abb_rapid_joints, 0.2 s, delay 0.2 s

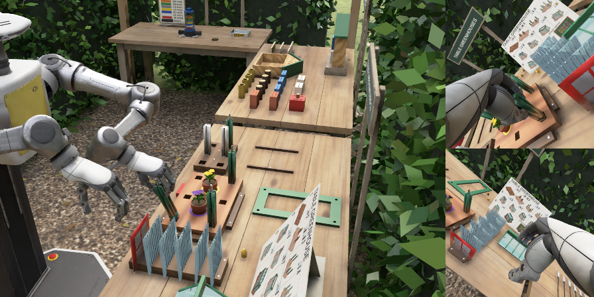R joints 52 103 -44 127 79 -60 48, 563 -442 301, 0 0 -100, 100 1 0, 68, tips 12 9 134, 25 93 136, 6 93 136, -11 93 132. L joints 81 11 -82 100 29 -102 92, 610 -146 154, 25 21 -95, -97 12 -23, 20, tips 15 -32 134, 25 -67 135, 7 -67 136, -11 -62 131. Torso joints 672. Base. Camera 976 -1226 926, -14 86 -48, 99 15 -1
T_ROB_R: MoveAbsJ [51.6,103.0,-43.6,126.8,78.7,-59.7,48.4], vmax, fine, tool0;
T_ROB_R: g_MoveTo 68.2;
T_ROB_R: Set_thumb [11.7,8.6,134.0];
T_ROB_R: Set_index [24.6,93.0,135.6];
T_ROB_R: Set_middle [6.2,93.0,135.6];
T_ROB_R: Set_ring [-11.1,93.3,131.5];
T_ROB_L: MoveAbsJ [81.0,11.5,-82.4,100.5,29.4,-102.4,91.9], vmax, fine, tool0;
T_ROB_L: g_MoveTo 19.5;
T_ROB_L: Set_thumb [15.4,-31.6,134.0];
T_ROB_L: Set_index [24.8,-67.1,135.5];
T_ROB_L: Set_middle [6.6,-67.4,136.0];
T_ROB_L: Set_ring [-11.0,-61.7,131.4];
Set_torso [672.3];
Set_base [0.0,0.0,0.0];

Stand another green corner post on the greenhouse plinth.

T_ROB_R: MoveAbsJ [51.6,102.9,-43.6,126.8,78.6,-59.8,48.4], vmax, fine, tool0;
T_ROB_R: g_MoveTo 68.4;
T_ROB_R: Set_thumb [11.5,8.7,134.0];
T_ROB_R: Set_index [24.6,93.1,135.6];
T_ROB_R: Set_middle [6.2,92.9,135.6];
T_ROB_R: Set_ring [-11.0,92.6,131.5];
T_ROB_L: MoveAbsJ [80.0,12.0,-81.1,100.8,30.1,-101.4,92.1], vmax, fine, tool0;
T_ROB_L: g_MoveTo 4.6;
T_ROB_L: Set_thumb [13.4,-42.6,131.0];
T_ROB_L: Set_index [24.1,-60.9,133.1];
T_ROB_L: Set_middle [6.4,-62.4,133.9];
T_ROB_L: Set_ring [-11.0,-61.6,131.4];
Set_base [-0.1,0.0,0.0];
